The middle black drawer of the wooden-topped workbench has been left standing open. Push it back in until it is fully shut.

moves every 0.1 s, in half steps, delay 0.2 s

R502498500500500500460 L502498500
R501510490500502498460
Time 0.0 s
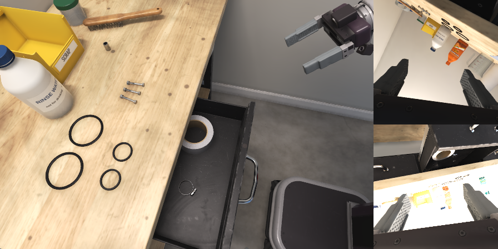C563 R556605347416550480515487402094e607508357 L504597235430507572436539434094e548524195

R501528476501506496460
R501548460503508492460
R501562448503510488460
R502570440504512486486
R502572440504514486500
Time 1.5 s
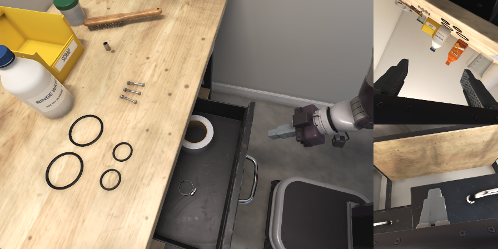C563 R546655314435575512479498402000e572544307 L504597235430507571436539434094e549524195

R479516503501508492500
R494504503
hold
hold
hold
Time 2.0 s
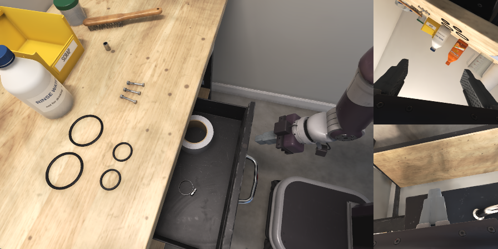C563 R541659314441579516473500404000e571545304 L504597235430507571436539434094e549524195

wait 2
R502498502
R504496502
hold
R502498502
hold
R498500502
R485498504
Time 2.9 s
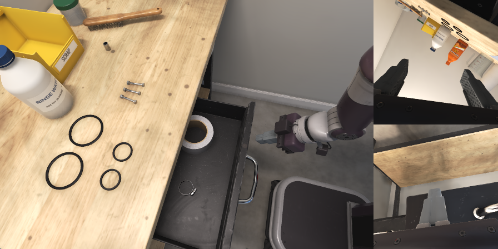C563 R541659314441579516473500404000e571545304 L504597235430507572436539434094e548524195

R473498509
R468498512
R464496514502500502500
R458498515503500506500
R439496519502500512500
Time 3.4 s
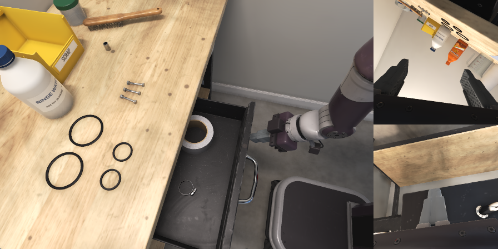C563 R535659316441579516474500404000e569545306 L504597235430507572436539434094e549524195

R420494524504500517500
R410494529505500523500
R403492530507500527500
R406492528509500527500
R406494528509500527500
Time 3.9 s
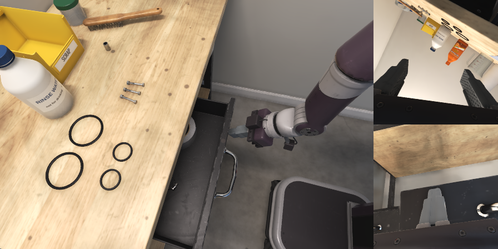C563 R513658322428567519474500404000e568553310 L504597235430507571436539434094e548524195

R408494529507500525500
R418496526505500523500
R433498520506500517500
R450498514505500511500
R466498510501500508500
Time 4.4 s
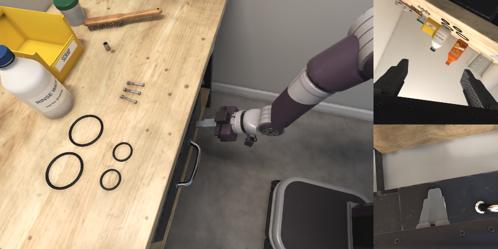C563 R491658329416550523473500404000e567568313 L504597235430507571436539434094e549524195

R479500507
R485500506502500502500
R491500505502500502500
R496500503
R494498503
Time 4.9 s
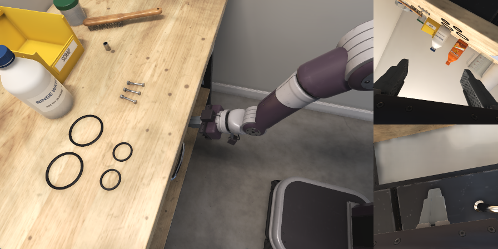C563 R482658331414545524473500404000e568574314 L504597235430507571436539434094e549524195

R496498501500500502500
hold
hold
hold
hold
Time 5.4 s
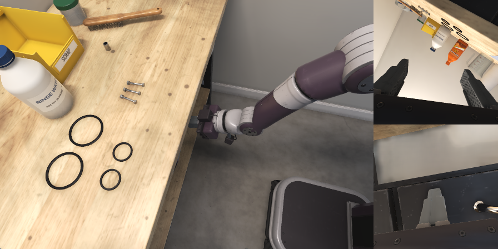C563 R480658331413544524473500404000e568575314 L504597235430507572436539434094e549524195

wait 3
R535498492497500492540
R570496485496500483540
R591490481493500477540
R601488481491500473540
R601486481491500473540
R595484482493500473521
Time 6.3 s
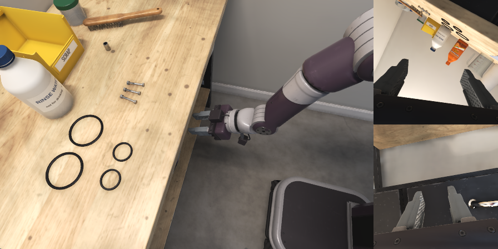C563 R495656328420555522474500404058e567558313 L504597235430507572436539434094e549524195

R578486486493500477500
R560492489494500481500
R535496494
R514498498
hold
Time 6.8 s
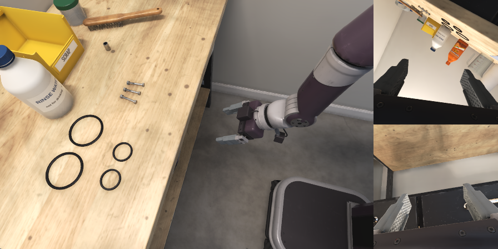C563 R516653324432571518474500403094e568545312 L504597235430507572436539434094e549524195

hold
hold
hold
hold
hold
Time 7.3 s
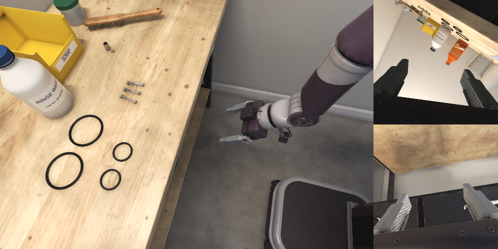C563 R516653324433572518474500403094e568545312 L504597235430507572436539434094e549524195

hold
hold
hold
hold
hold
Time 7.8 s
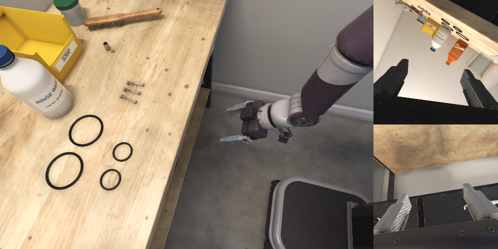C563 R516653324433572518474500403094e568545312 L504597235430507572436539434094e549524195

done
